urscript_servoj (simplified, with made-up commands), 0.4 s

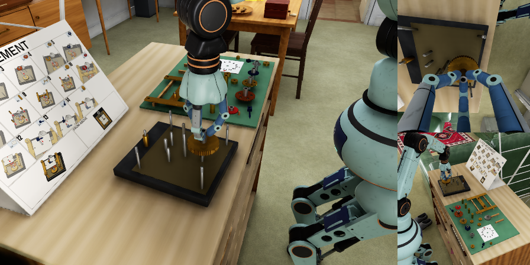R joints -38 25 99 -7 50 -108, 389 305 115, 0 0 -100, -86 50 0, 10, tips 0 -14 146, 11 6 146, -11 6 145. Torso joints 268. Base. Camera 240 786 500, 25 -75 -61, -95 -31 -1
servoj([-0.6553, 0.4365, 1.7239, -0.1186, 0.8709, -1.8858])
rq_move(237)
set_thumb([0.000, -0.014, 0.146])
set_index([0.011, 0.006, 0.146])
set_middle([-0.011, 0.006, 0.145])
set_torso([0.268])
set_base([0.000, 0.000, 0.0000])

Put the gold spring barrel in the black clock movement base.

servoj([-0.6564, 0.4541, 1.7303, -0.1321, 0.8437, -1.8737])
rq_move(255)
set_thumb([0.000, -0.002, 0.140])
set_index([-0.002, -0.004, 0.137])
set_middle([0.002, -0.003, 0.137])
